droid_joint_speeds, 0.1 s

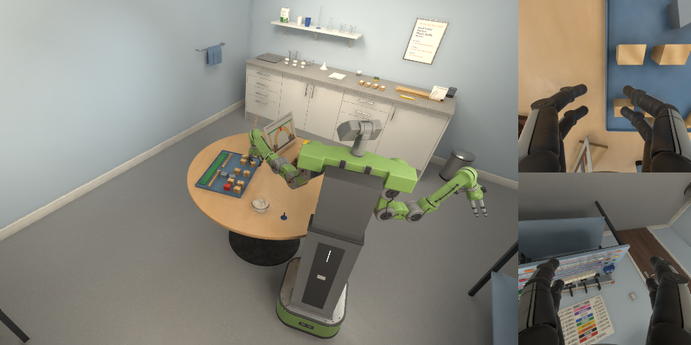R joints 70 9 65 79 128 138 67, 267 -711 343, 24 -66 -71, 94 -3 35, 126, tips 18 -74 147, 18 74 147, -18 74 147, -18 -74 147. L joints 51 32 43 33 54 -131 -92, 467 630 102, 12 -2 -99, 2 100 -2, 51, tips 18 34 147, 18 -33 147, -18 -33 146, -18 33 146. Torso joints 609. Base. Camera -1178 128 1332, 76 22 -61, 31 -95 6

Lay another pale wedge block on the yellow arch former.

[0.00, 0.00, 0.00, 0.00, 0.00, 0.00, 0.00, 0.00, 0.000, 0.000, 0.000, 0.000, 0.000, 0.000, 0.000, 0.000, 0.000, 0.000, 0.000, 0.000, 0.17, 0.50, -0.53, -0.26, -0.35, 0.12, -0.25, 0.60, 0.000, 0.000, 0.000, 0.000, 0.000, 0.000, 0.000, 0.000, 0.000, 0.000, 0.000, 0.000, 0.000, 0.000, 0.000, 0.00]
